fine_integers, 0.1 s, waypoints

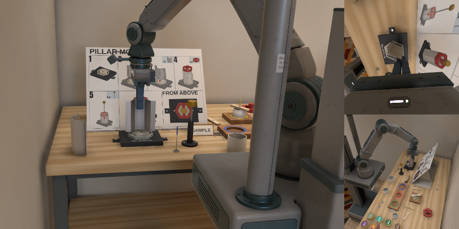R 462 320 930, 1 0 -100, 100 0 1, 3. Base. Camera -692 461 1239, 94 -20 -28, -20 -98 4
46233,32014,92960,22179,22206,95,258,0,0,0

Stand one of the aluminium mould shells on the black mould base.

46238,32031,92385,22236,22266,144,40,-16,0,-4
